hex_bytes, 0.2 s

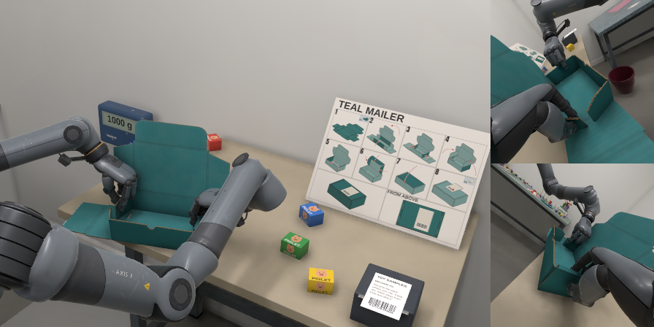R -67 757 1064, -26 95 17, -81 -31 51, 0, tips 16 42 120, 25 60 123, 6 45 64, -14 43 56. L -282 763 1150, 4 100 -6, -98 5 18, 0, tips 10 -38 122, 23 -47 124, 6 -45 63, -14 -43 57. Base. Camera 801, 2 48 88, 100 -5 0

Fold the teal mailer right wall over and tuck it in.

80B7E7853800800800FFF7FC7F280080080C80B8008008008008008007FF8097FB800800800FFF800800800800800800800800800800800800800800800
